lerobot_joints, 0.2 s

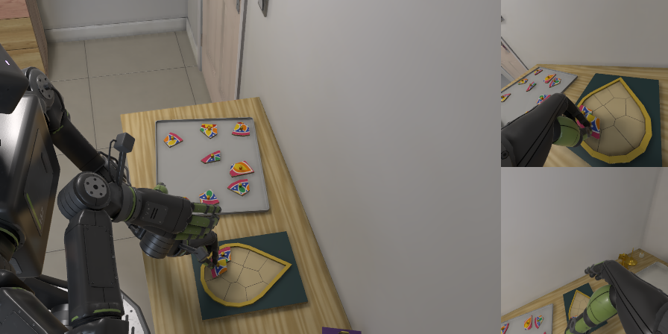R joints 105 48 -69 143 -112 91 -39, 387 -75 449, 33 66 -68, 87 -50 -6, 96, tips 15 -12 123, 21 106 124, 4 106 125, -13 107 122, -28 104 102. L joints 23 3 -56 98 -22 -104 110, 447 11 56, 29 -19 -94, -57 -82 -1, 0, tips 15 -41 124, 16 -53 125, 6 -44 71, -10 -40 63, -21 -39 57. Torso joints 395. Base. Camera 390 -673 1264, 12 63 -77, 99 -9 8
{"right_j1.pos": 104.5, "right_j2.pos": 48.1, "right_j3.pos": -68.7, "right_j4.pos": 142.7, "right_j5.pos": -112.1, "right_j6.pos": 91.0, "right_j7.pos": -38.8, "right_grip.pos": 100, "right_thumb_x.pos": 14.9, "right_thumb_y.pos": -12.0, "right_thumb_z.pos": 123.1, "right_index_x.pos": 21.1, "right_index_y.pos": 105.6, "right_index_z.pos": 124.2, "right_middle_x.pos": 3.9, "right_middle_y.pos": 106.3, "right_middle_z.pos": 125.3, "right_ring_x.pos": -12.5, "right_ring_y.pos": 106.7, "right_ring_z.pos": 121.6, "right_little_x.pos": -28.2, "right_little_y.pos": 104.3, "right_little_z.pos": 102.2, "left_j1.pos": 22.6, "left_j2.pos": 2.6, "left_j3.pos": -56.2, "left_j4.pos": 98.2, "left_j5.pos": -22.3, "left_j6.pos": -103.8, "left_j7.pos": 109.8, "left_grip.pos": 0, "left_thumb_x.pos": 14.9, "left_thumb_y.pos": -40.7, "left_thumb_z.pos": 124.3, "left_index_x.pos": 16.4, "left_index_y.pos": -53.1, "left_index_z.pos": 125.3, "left_middle_x.pos": 5.9, "left_middle_y.pos": -43.7, "left_middle_z.pos": 70.6, "left_ring_x.pos": -9.7, "left_ring_y.pos": -40.0, "left_ring_z.pos": 63.3, "left_little_x.pos": -21.1, "left_little_y.pos": -39.5, "left_little_z.pos": 56.9, "t1.pos": 394.6, "forward.pos": 0.0, "left.pos": 0.0, "turn_left.pos": 0.0}

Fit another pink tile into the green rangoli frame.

{"right_j1.pos": 104.6, "right_j2.pos": 48.0, "right_j3.pos": -68.7, "right_j4.pos": 142.7, "right_j5.pos": -112.1, "right_j6.pos": 91.1, "right_j7.pos": -38.8, "right_grip.pos": 100, "right_thumb_x.pos": 14.9, "right_thumb_y.pos": -12.0, "right_thumb_z.pos": 123.1, "right_index_x.pos": 21.1, "right_index_y.pos": 105.6, "right_index_z.pos": 124.3, "right_middle_x.pos": 3.9, "right_middle_y.pos": 106.3, "right_middle_z.pos": 125.3, "right_ring_x.pos": -12.6, "right_ring_y.pos": 106.7, "right_ring_z.pos": 121.6, "right_little_x.pos": -28.2, "right_little_y.pos": 104.3, "right_little_z.pos": 102.2, "left_j1.pos": 21.0, "left_j2.pos": 7.3, "left_j3.pos": -55.7, "left_j4.pos": 105.2, "left_j5.pos": -21.2, "left_j6.pos": -101.3, "left_j7.pos": 108.0, "left_grip.pos": 13, "left_thumb_x.pos": 14.9, "left_thumb_y.pos": -26.4, "left_thumb_z.pos": 124.3, "left_index_x.pos": 14.9, "left_index_y.pos": -66.8, "left_index_z.pos": 125.3, "left_middle_x.pos": 5.9, "left_middle_y.pos": -43.7, "left_middle_z.pos": 73.3, "left_ring_x.pos": -9.7, "left_ring_y.pos": -40.0, "left_ring_z.pos": 65.3, "left_little_x.pos": -21.0, "left_little_y.pos": -39.6, "left_little_z.pos": 58.0, "t1.pos": 394.6, "forward.pos": 0.1, "left.pos": 0.1, "turn_left.pos": 0.0}
